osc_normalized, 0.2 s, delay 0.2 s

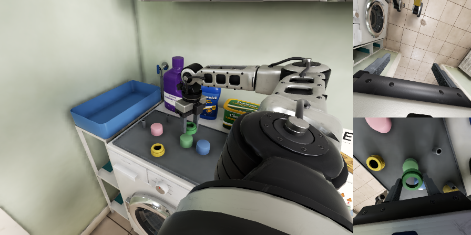R 275 -576 108, 0 0 -100, -38 -92 0, 54. L 379 140 451, 0 0 -100, 0 100 0, 110. Base. Head -63 34. Camera 80 -79 512, 37 -74 -56, -89 -45 0

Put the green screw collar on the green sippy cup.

[-0.273, -0.096, 0.051, -0.001, -0.006, 0.125, 0.28, 0.000, 0.000, 0.000, 0.000, 0.000, 0.000, -1.00, 0.000, 0.000, 0.000, 0.000, 0.000]
